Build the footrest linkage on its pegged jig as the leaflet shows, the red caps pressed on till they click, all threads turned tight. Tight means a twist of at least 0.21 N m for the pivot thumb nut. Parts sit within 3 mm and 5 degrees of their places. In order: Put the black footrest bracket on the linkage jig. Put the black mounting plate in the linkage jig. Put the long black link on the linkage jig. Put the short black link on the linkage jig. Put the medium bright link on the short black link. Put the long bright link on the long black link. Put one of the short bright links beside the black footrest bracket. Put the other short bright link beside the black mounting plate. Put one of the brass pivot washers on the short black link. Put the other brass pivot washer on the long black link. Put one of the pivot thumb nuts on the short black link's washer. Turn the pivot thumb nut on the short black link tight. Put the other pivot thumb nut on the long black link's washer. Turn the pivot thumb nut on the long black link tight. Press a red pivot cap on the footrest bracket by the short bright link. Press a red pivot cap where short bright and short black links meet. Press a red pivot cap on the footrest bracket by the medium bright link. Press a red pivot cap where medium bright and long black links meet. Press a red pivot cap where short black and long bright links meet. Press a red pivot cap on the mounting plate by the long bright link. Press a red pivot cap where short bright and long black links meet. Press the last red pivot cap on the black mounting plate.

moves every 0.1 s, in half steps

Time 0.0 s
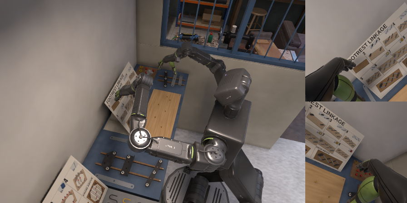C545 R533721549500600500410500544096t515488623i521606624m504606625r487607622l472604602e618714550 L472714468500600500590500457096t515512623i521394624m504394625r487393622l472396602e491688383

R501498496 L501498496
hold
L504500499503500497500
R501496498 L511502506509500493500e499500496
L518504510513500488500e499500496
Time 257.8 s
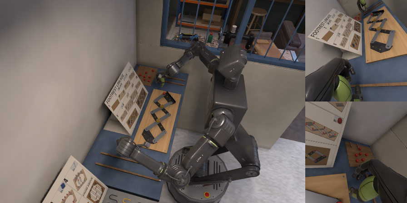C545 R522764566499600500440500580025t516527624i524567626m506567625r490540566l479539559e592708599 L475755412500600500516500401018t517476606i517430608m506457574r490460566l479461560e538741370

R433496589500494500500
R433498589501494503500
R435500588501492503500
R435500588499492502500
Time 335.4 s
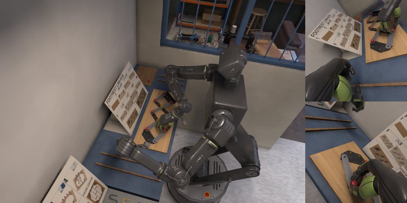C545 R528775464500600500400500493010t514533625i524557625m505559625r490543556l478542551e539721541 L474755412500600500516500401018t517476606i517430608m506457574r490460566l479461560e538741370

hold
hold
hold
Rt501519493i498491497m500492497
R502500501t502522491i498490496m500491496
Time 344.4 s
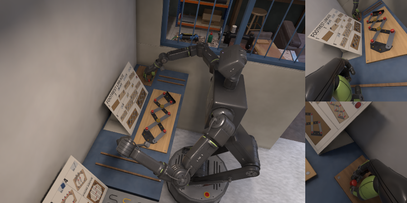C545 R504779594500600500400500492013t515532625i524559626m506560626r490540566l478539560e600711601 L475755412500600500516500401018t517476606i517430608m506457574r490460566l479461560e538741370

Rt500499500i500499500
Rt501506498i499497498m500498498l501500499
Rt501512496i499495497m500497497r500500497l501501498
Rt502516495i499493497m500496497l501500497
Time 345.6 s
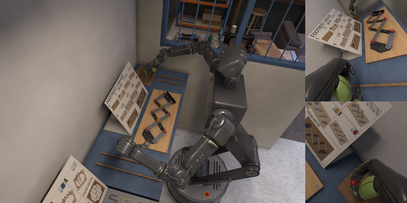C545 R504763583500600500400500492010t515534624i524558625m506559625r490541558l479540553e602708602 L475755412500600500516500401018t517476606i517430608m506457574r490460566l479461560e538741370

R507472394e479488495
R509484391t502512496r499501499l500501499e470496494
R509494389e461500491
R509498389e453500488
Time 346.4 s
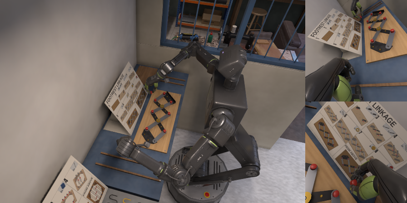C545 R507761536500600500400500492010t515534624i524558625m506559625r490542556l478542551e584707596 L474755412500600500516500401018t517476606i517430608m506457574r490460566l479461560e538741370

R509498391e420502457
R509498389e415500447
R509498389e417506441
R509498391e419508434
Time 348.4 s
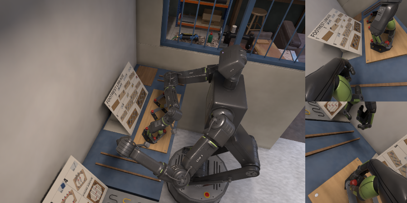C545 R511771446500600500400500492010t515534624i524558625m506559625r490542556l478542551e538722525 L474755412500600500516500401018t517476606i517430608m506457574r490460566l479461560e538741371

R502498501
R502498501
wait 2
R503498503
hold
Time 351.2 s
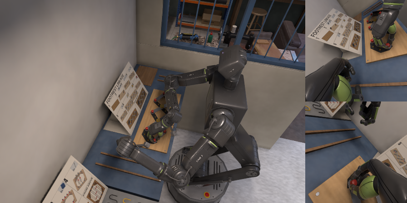C545 R512776446500600500400500492009t516535624i524558626m506559625r490543556l478542551e539728525 L474755412500600500516500401018t517476606i517430608m506457574r490460566l479461560e538741370

R502502501
R503504503
R503504503
R504504501
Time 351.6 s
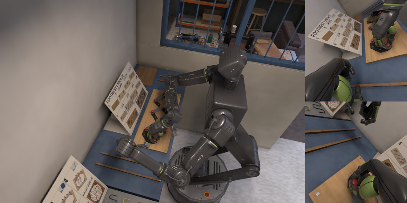C545 R512777446500600500400500492008t516535624i524558626m505558625r490543556l478542551e540729525 L474755412500600500516500401018t517476606i517430608m506457574r490460566l479461560e538741370

R502506501
R502508501
R503508503
R503510503
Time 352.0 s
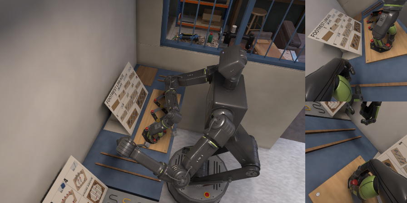C545 R511777446500600499400500492008t515535624i523557625m505558624r490543556l478542551e540729525 L475755412500600500516500401018t517476606i517430608m506457574r490460566l479461560e538741371

R503512503
hold
R501498503500500500500
R503498503501500498500
hold
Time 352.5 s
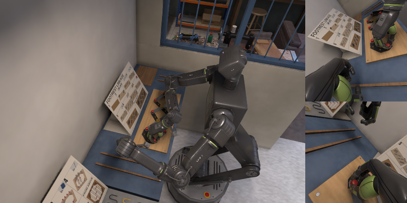C545 R511777446500600499400500492008t515535624i523557625m505558624r490543556l478542551e540729525 L474755412500600500516500401018t517476606i517430608m506457574r490460566l479461560e538741371

hold
hold
hold
R503494503t501522492m500491497
R503490503
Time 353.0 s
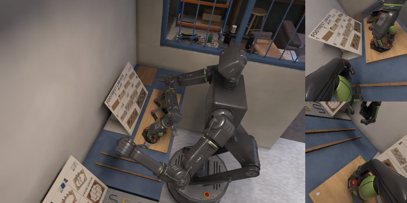C545 R512777446500600500400500492008t515535624i524558625m505558625r490543556l478542551e540729526 L474755412500600500516500401018t517476606i517430608m506457574r490460566l479461560e538741371

R501488503
R501488503
hold
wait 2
R502498501
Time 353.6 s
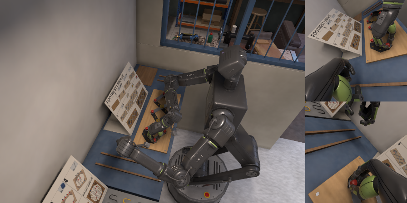C545 R512776446500600500400500492008t515535624i524558625m505558626r490543556l478542551e540728526 L474755412500600500516500401018t517476606i517430608m506457574r490460566l479461560e538741370

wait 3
Rt501520493i498489496
Rt500509497i499495498m500496498
R503494503t500499500i500501500m500501500
Rt500498500i500503500m500503500
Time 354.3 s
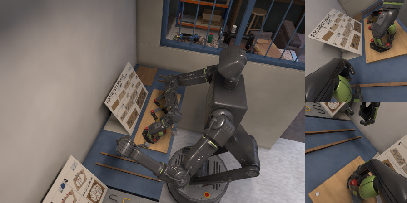C545 R512776447500600500400500492012t515533624i524560626m505560626r490543556l478542551e540729526 L474755412500600500516500401018t517476606i517430608m506457574r490460566l479461560e538741371

Rt500496500i500504500m500504500
Rt500488499i500512499m500513499r500499502l500499501
Rt500483500i499518499m500516500r500498506l501498505
R502498501t500487500i500514500m501513500r500499505l500498504
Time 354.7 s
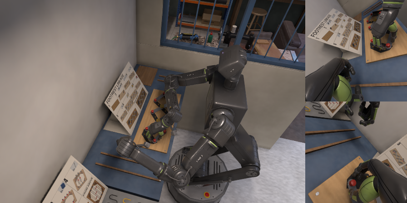C545 R512775447500600500400500492040t515520624i524574625m505574625r490541560l478540554e540728526 L474755412500600500516500401018t517476606i517430608m506457574r490460566l479461560e538741371

Rt500494500i500506500m501506500r500499503l500500504
Rr500500502l500499504
Rl501499504
Rr500500502
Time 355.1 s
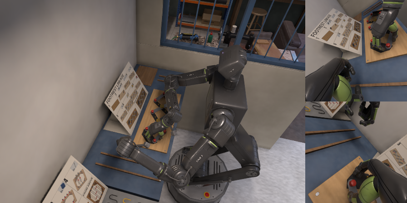C545 R512775447500600500400500492046t515516624i524577625m506577625r490541562l479539558e540728526 L474755412500600500516500401018t517476606i517430608m506457574r490460566l479461560e538741371

R502496501r500500502
R502486501r500500502l500500501
R503476503r500500502
R504458514502500501500
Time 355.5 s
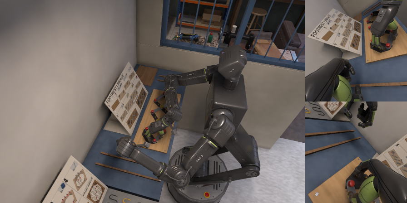C545 R512772447500600500400500492046t515516624i524577625m506577625r490541565l479539559e539727526 L474755412500600500516500401018t517476606i517430608m506457574r490460566l479461560e538741371

R500442530r500499501
R499442557r500499501e491448550
R499452582e496442577
R498464597e509464590
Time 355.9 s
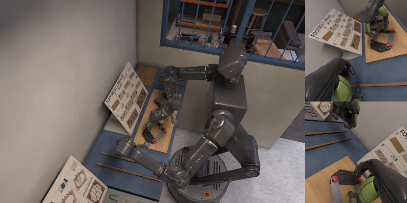C545 R511761460499600500400499492046t515516624i524577625m506577625r490540566l479539560e538718536 L474755412500600500516500401018t517476606i517430608m506457574r490460566l479461560e538741371

R498476601e520482594
R498482603
R498486603501500498500
R498486601e545504594
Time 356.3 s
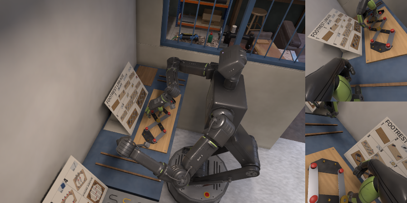C545 R511757482500600500400500492046t515516624i524577625m506577625r490540566l479539560e544715558 L474755412500600500516500401018t517476606i517430608m506457574r490460566l479461560e538741370

R498486601
R498486603
R498486603
R498486603
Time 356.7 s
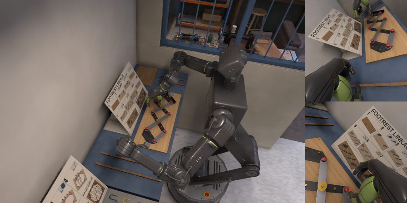C545 R510755504500600500400500492046t515516624i524577625m506577625r490540566l479539560e557715576 L474755412500600500516500401018t517476606i517430608m506457574r490460566l479461560e538741370

R498486603
R498486603
R498486603e579484559
R498486603e578484551
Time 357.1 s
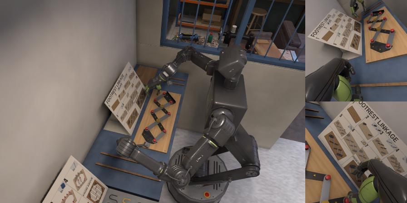C545 R509752526500600500400500492046t515516624i524577625m506577625r490540566l479539560e573713591 L474755412500600500516500401018t517476606i517430608m506457574r490460566l479461560e538741370

R498486603e578486544
R498486601e574486537
R497484601
R497486592
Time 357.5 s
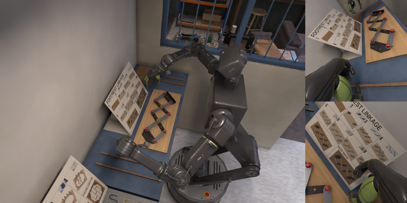C545 R509749548500600501400500492046t515516624i524577625m506577625r490540566l479539560e589710598 L475755412500600500516500401018t517476606i517430608m506457574r490460566l479461560e538741370

R499488582
R498492565
R500492549
R501494528
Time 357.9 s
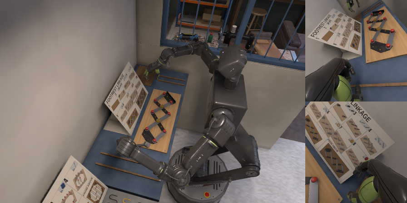C545 R508748561500600500400500492046t515516624i524577625m506577625r490540566l479539560e597709601 L474755412500600500516500401018t517476606i517430608m506457574r490460566l479461560e538741370

hold
R502498501
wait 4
R501498498
hold
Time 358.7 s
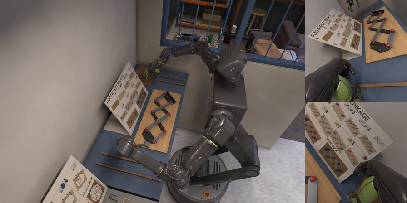C545 R508748561500600501400500492046t515516624i524577625m506577625r490540566l479539560e598709601 L474755412500600500516500401018t517476606i517430608m506457574r490460566l479461560e538741370

hold
R503498499
hold
hold
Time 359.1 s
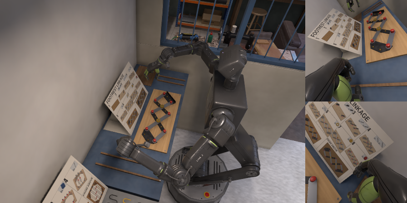C545 R508748561500600501400500492046t515516624i524577625m506577625r490540566l479539560e598709601 L474755412500600500516500401018t517476606i517430608m506457574r490460566l479461560e538741370

hold
hold
hold
hold
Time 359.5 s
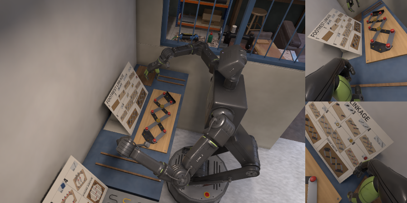C545 R508748561500600501400500492046t515516624i524577625m506577625r490540566l479539560e598709601 L474755412500600500516500401018t517476606i517430608m506457574r490460566l479461560e538741370

done
